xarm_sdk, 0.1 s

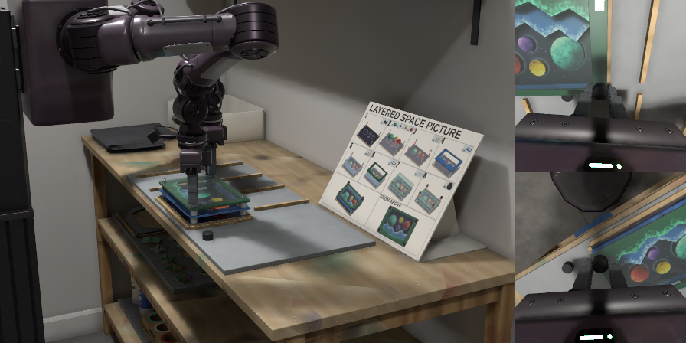R 302 -108 89, 0 0 -100, 41 91 0, 24. L 429 109 85, 0 0 -100, 11 99 0, 24. Base. Camera -223 -1583 609, 41 87 -28, 91 -42 0
right.set_servo_cartesian([301.8, -107.5, 88.7, 179.9, -0.1, 155.5])
right.set_gripper_position(184)
left.set_servo_cartesian([429.3, 108.6, 85.0, 180.0, 0.0, 173.9])
left.set_gripper_position(183)
base.move(0.0, 0.0, 0.0)

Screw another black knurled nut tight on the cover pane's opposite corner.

right.set_servo_cartesian([301.6, -107.9, 85.2, 179.9, -0.1, 155.5])
right.set_gripper_position(0)
left.set_servo_cartesian([429.3, 108.1, 83.0, 180.0, -0.1, 173.9])
left.set_gripper_position(2)
